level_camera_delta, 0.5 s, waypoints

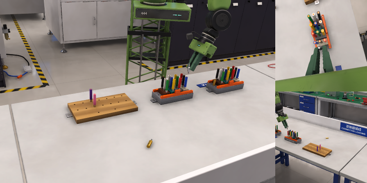R 255 462 1114, -41 88 -23, -45 3 89, 11. Base. Camera 583, 3 46 89, 100 -6 0

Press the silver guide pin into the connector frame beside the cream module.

R504568500501499504489 B500500500
